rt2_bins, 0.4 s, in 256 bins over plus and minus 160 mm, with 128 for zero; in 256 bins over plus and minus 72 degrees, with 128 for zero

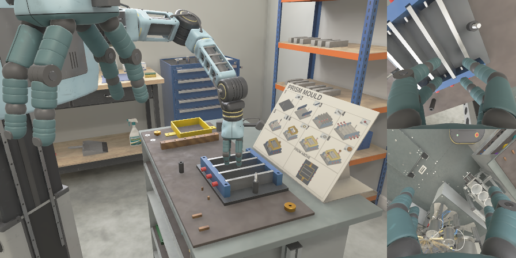R 427 -196 455, 0 0 -100, 0 100 0, 112, tips 19 -66 131, 19 66 131, -19 66 131, -19 -66 131. L 382 378 114, 2 3 -100, 28 -96 -3, 32, tips 18 24 132, 19 -24 131, -19 -24 131, -19 23 131. Base. Camera 657 -402 539, -44 82 -37, 89 46 -3

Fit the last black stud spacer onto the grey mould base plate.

0 128 128 128 128 128 128 0 128 128 128 128 128 128 128 128 128 128 128 128 38 143 128 125 129 159 181 128 128 128 128 128 128 128 128 128 128 128 128 128 128 128
